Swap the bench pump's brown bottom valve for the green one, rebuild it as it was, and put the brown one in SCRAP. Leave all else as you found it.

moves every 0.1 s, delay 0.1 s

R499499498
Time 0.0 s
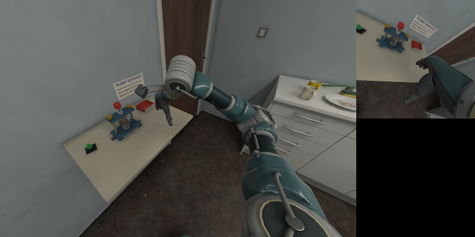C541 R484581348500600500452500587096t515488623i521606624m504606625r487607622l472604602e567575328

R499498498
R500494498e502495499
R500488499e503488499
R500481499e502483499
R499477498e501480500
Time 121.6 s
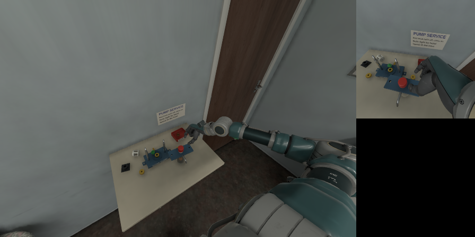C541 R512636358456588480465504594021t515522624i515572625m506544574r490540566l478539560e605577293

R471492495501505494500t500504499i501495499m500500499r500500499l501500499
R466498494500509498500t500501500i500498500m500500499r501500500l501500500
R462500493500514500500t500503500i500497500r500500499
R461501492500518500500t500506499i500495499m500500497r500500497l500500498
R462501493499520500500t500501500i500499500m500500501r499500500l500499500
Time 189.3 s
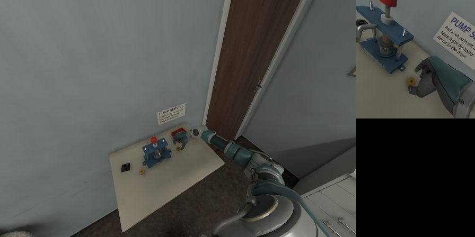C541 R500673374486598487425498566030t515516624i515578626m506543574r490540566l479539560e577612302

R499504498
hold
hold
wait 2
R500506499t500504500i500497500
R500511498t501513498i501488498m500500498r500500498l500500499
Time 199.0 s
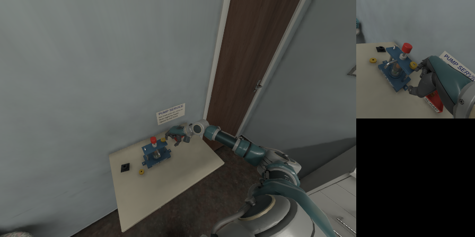C541 R489648363472596495417479552030t515516624i513579625m507544574r490540566l479539559e585605301

R470501488i502501500
R477500503i501506501
R490500516i500509501
R509500522i499507501
R522500521
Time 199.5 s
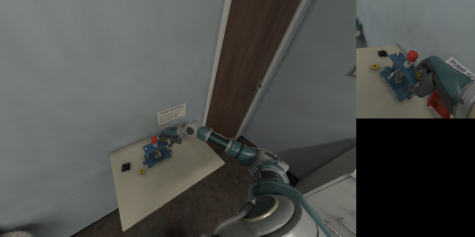C541 R482649364473596494417479552031t515516624i517581626m507544574r490540566l479539559e580608304

R528499510
R524500495i499493499
R507499481i500494499
R489499476i500496499
R476499482i500498500
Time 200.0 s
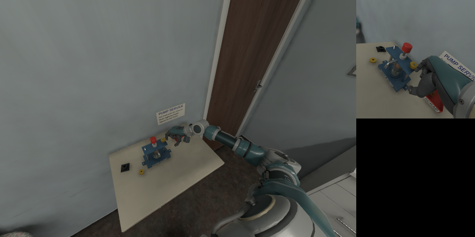C541 R489649362473596495417479552030t515516624i514578625m507544574r490540566l479539559e585605301

R471500489
R478501503i501506501
R490500516i500510502
R508500523i499509501
R522500522i498507501
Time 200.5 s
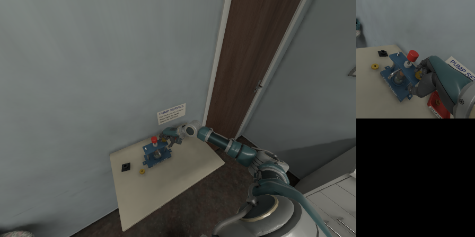C541 R481649363473596494417479552029t515516624i517577626m507544574r490540566l479539559e580609304

R528500511i498501500
R524500495i499494500
R507499481i500495499
R489499476i500496499
R476499482i500497499
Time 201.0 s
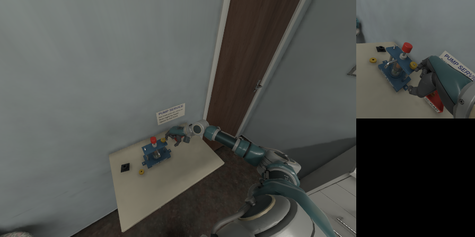C541 R489649363473596495417479552030t515516624i514579625m507544574r490540566l479539559e584605301

R470500489
R478500503i501506501
R491500516i500509502
R509501523i499509501
R520500523i499507501
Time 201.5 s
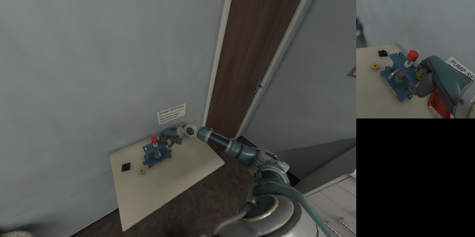C541 R482649364473596494417479552031t515516624i517581626m507544574r490540566l479539559e580608304

R519499516i498500500
R510499505i499494500
Ri499495500
Ri500496499
hold
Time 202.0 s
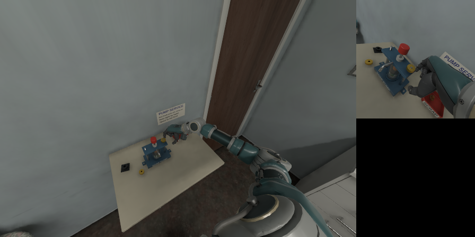C541 R486649367472596495417479552031t515516624i514580626m507544574r490540566l479539559e580607304

hold
Ri501499500
R500499499i501499500
R499499499
hold
hold
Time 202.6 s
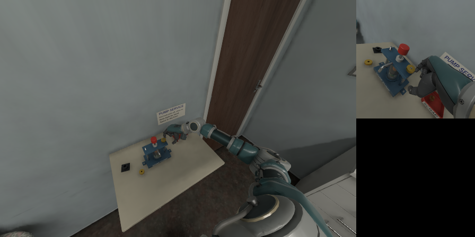C541 R486649368473596495417479552029t515516624i515578625m507544574r490540566l479539559e580607304

Ri500499501
R504500496
R512500491
R511500484i500498500
R498499478i500500499
R483499479
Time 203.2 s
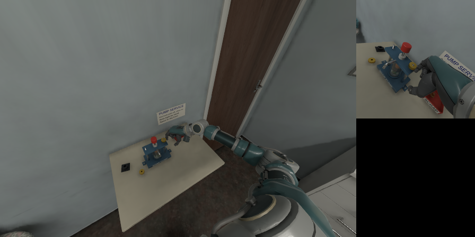C541 R489649364473596495417479552029t515516624i515576626m507544574r490540566l479539559e584605302

R472499484i501502500
R473500495i500507501
R483500509i500511502
R499500520i499512501
R515500524i499510500
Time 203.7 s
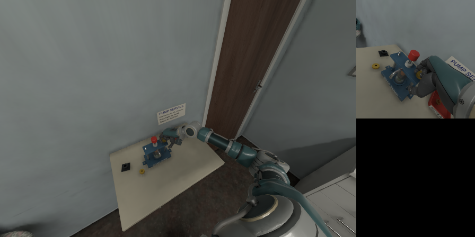C541 R481649362473596495417479552028t515516624i516575626m507544574r490540566l479539559e580609304

R525500517i498505500
R528499503i498498500
R516499487i499495500
R497498477i500495500
R481499478i500495500
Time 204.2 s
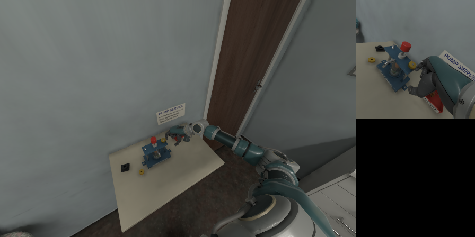C541 R489649364472596495417479552031t515516624i514581626m507544574r490540566l479539559e584605302

R471500484i502498500
R471501495
R481501510i500509501
R499500521i500511501
R516500525i499509500
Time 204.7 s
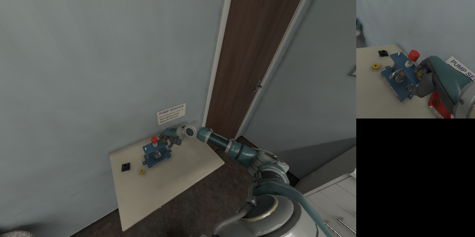C541 R481650363473596494417480552028t515516624i517574625m507544574r490540566l479539559e580609304

R528499519i498508500
R531499508i497502500
R519500488i498494500
R498498476i499495500
R480498477i499495500
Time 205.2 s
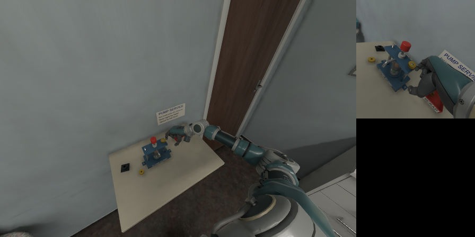C541 R490650363472596494417479552032t515516624i515582625m507544574r490540566l479539559e584605301

R470499483i502495500
R467500487
R471501493i502502500
R482502500i502507501
R496503506i501515503
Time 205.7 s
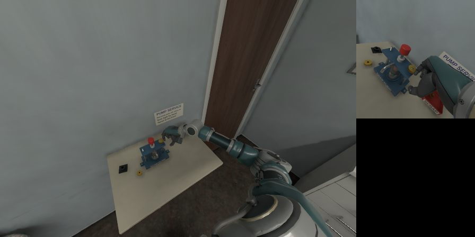C541 R482649364473596498419479555022t515516624i516563622m507544574r490540566l479539560e578608301

R503503507499495500500i500521504
R501503505499494498500i500526504
R495502503499492496500i500529503
R488502501498490494500i499531502
R481501499498488493500i499531501
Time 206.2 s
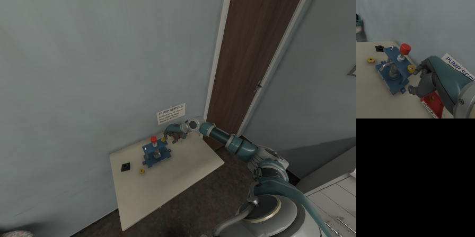C541 R486649369477597494414483548026t515516624i516571625m507544574r490540566l479539560e578607306

R476499496498486491500i500521499
R481496496499486491500i499497500
R488496496500488492500i499486501
R494497498500491494500i499484501
R496499499500493496500i500489500
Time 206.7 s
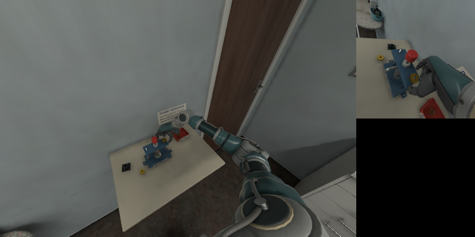C541 R479648367493599487404497528033t515516624i515585626m507544574r490540566l479539560e568607314

R498499499500496497500
R498499498
hold
hold
hold
hold
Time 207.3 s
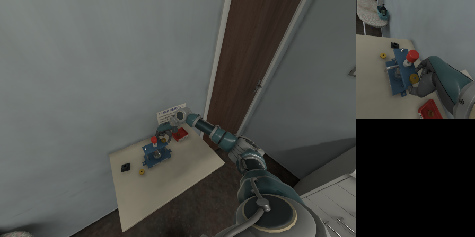C541 R478648367497599487403500523029t515516624i515577625m507544574r490540566l479539560e564606316

hold
R501500498
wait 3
Rt500503500i500495500
hold
Ri500495500
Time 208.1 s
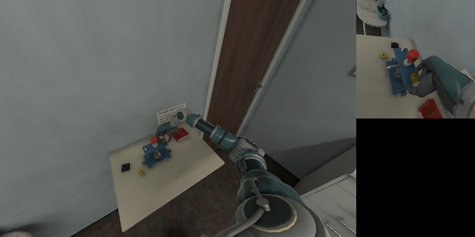C541 R479648367497599487403500523027t515517624i515575625m507544574r490540566l479539560e565606316

Rt500504500i500495500
Ri500495500
Rt500504500i500495500
Rt500504500i500495500
Rt500504500i500495500
Rt500504500i500499500
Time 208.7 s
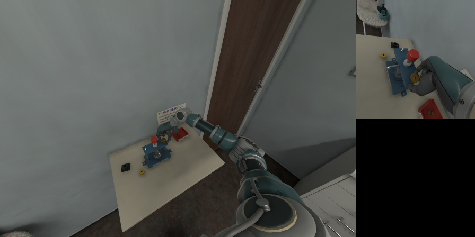C541 R478648367497599487403500523018t515523624i515568626m507544574r490540566l479539559e565606316

Rt500504500
Rt500504500i500501499
Rt500504500
Rt500505500
Rt500505500
Rt500506500i500501500
Rt501506498i501496499
Rt502516495i502485496m500500498r500501498l500500498
Rt503525490i504475492m500500497r500500497
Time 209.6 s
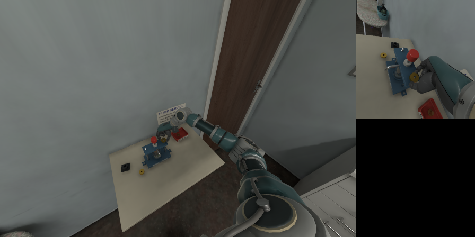C541 R479648367497599487403500523012t514529625i515569625m507544574r490540566l479539559e564606316

R499499499500503500500m500500497l501500497
R499499498500508501500t503526490i504476492m500500497r500500497
R499499498500512501500t503527489i503475491m500500497r500500497l501501497
R499499498499513500500t504525491i502478492m500500497
R499499498499514500500t505527490i502475491m500500497r500500497l500500498
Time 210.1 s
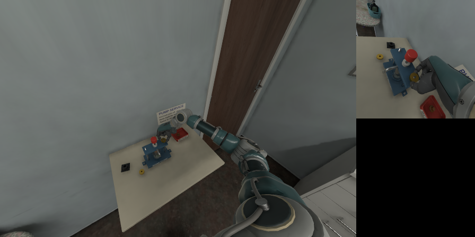C541 R478648367495599487406500535010t513531624i517567625m507544569r490540561l479540555e566606315

R499499499500514500500m500500497l500500498
R499499499500512501500t507528489m500500497r500501497l500500498
R499499499500508501500t508528489m500500497l500501498
R499499499500506500500
R499499499501505500500m500501498r499501498l500501499
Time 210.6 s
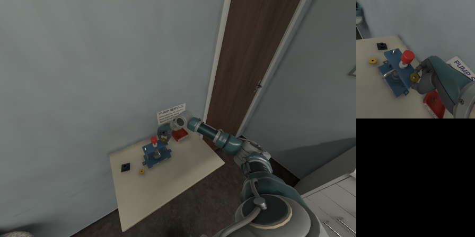C541 R478648367492599488415500552010t512530624i517566625m507544565r491541558l479540552e568607313

R499499499501504500500
R499499498500500500500
Rt509528489r500502499l500501499
R499499499
hold
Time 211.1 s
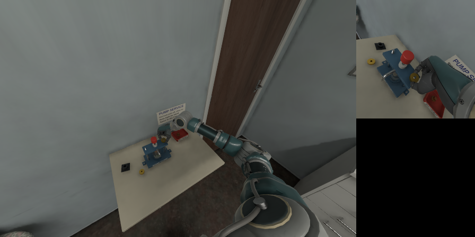C541 R478648367493599488416500555010t513530624i517566625m507545563r490543556l478542551e569607313

hold
Rt508524491i501479492
R499498498t504510498i500491498
Rt500499500i501500500
Ri502501500
Rt500499500i501502500
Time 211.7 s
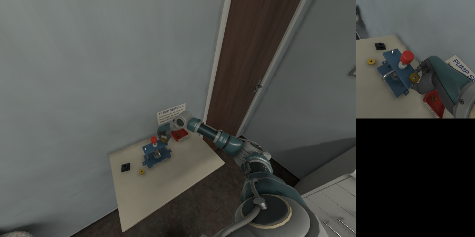C541 R478648367492599488416500555014t512528624i517568625m507545563r490543556l478542551e569607313

Rt500499500i500502500
Rt500496499i500505500m500500501
Rt502489499i499508500m500499505r500499502l500499501
R500500499t502491500i498506500m500500506r500498506l501498505
Ri498502500m500500506r500498504l500498504
R500499499t501500500i499499500m500500506r500498507l501498506
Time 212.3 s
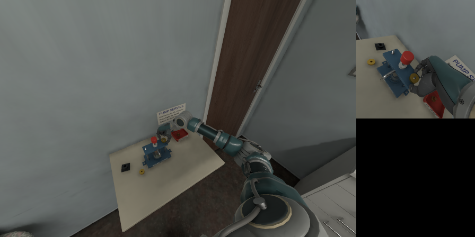C541 R478648367492599488416500555025t514519624i516575625m507544567r490542558l478541552e569607313

R500492498t501501500
R499482498m500499504r500500505l501499504
R497470496r500500502
R493463493
R487464487502501498500
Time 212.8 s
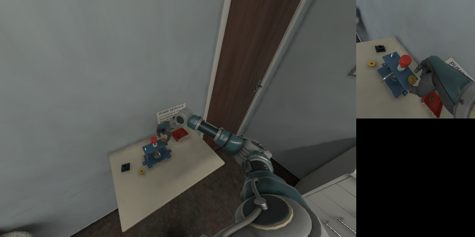C541 R478641366492599488416500555025t515519624i515574625m507543574r490540565l479539559e569605314

R481471481504504495500
R474482475506506493500
R469493471507507492500
R466506467508509491500
R464516465509510491500
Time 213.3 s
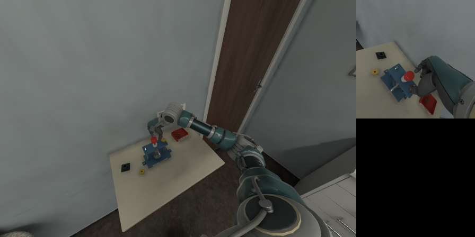C541 R468629358500600497421502561025t515519624i515574625m507543574r490540566l479539559e561604319

R466525466510510491500
R469533468510510490500
R474540472510510490500
R478543476510510490500
R483546479510509491500
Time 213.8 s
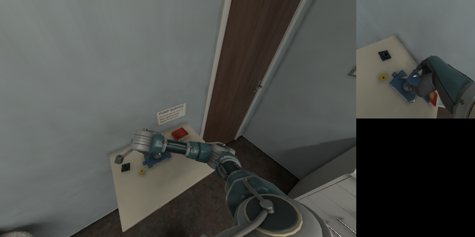C541 R452643343518598513434503575025t515519624i515574625m507543574r490540566l479539559e540615317

R486549482508508492500e473517484
R491549486505505495500
R494546490502502498500
R498536493
R499525496
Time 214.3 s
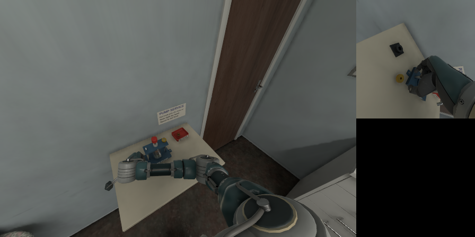C541 R447667335531593521443500582025t515519624i515574625m507543574r490540566l479539559e529624309

R499513499
hold
hold
hold
hold
R500505498
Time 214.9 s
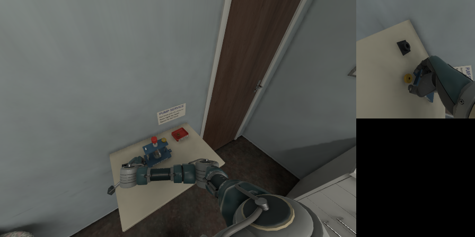C541 R446674335531593521443500582025t515519624i515574625m507543574r490540566l479539559e529626306

R500511498
R500513498
R499510499
R499506499
R499502498
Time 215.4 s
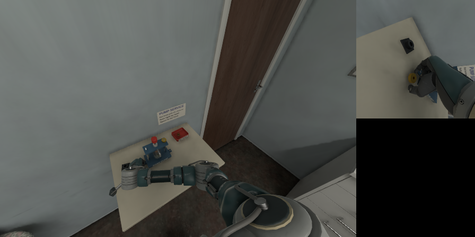C541 R446679335531593521443500582025t515519624i515574625m507543574r490540566l479539559e529627305

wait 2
Rt500502500i500498500
Rt500504500i500496500
Rt500504500i500496500
Rt500504500i500496500
Rt500504500i500496500
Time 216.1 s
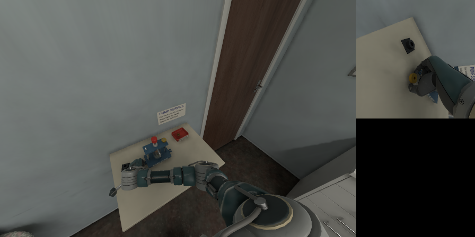C541 R446680334531593521443500582020t515522624i515571625m507543574r490540566l479539559e528627305

Ri500496500
Rt500503500i500496500
Rt500504500i500496500
Ri500495500
Rt500501500i500499500
Rt500504499i500495498m500500499l500501499
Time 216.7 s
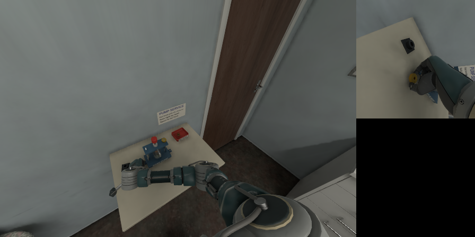C541 R446680335531593521443500582014t515526624i515566626m507543574r490540566l479539559e528627305

Rt500509498i501491497m500500497r500500497l500500498
R500498499t501511497i502489497l501500497
R500489499m500500497r500500497l501500497e500495506
R499476499t501511497m500500497r500500497
R499461502i501489497m500500497r500500497l500500498
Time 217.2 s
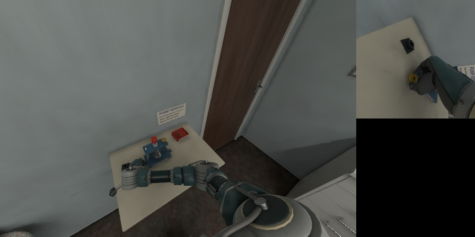C541 R447678334531593521443500582012t515527624i516565625m507543572r490540563l479539557e529626306

R499450505m500500497l500500498
R499444511m500500497r500500497l500500498
R500445517e495480520
R505449524m500500497r500501497l500501498e500477522
R510454528
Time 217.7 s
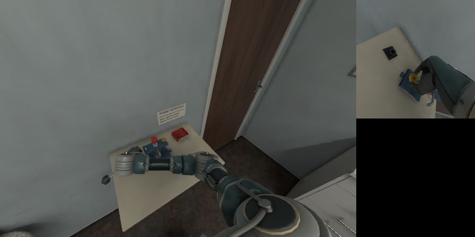C541 R446654339531593521443500582012t515527624i515565625m507544567r491540559l479539554e527620313

R515467528m500500497
R517481524501500500500
R513496516m500501498r499501499l500501499
R506506507
hold
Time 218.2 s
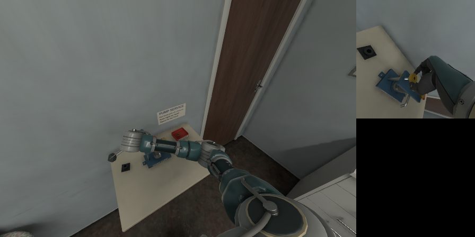C541 R453640353531593521443500582012t515527624i515565625m507544563r490541557l479541552e533612319

Rr500502499l500501499
hold
hold
R500500499
hold
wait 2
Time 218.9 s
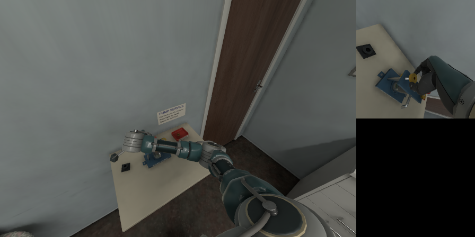C541 R453642353531593521443500582012t515527624i515565625m507545563r490543556l478542550e533613319

R500499498499500500500
R500499499497500502500
R500500500497500503500
R500503500
R500504499
R499505498
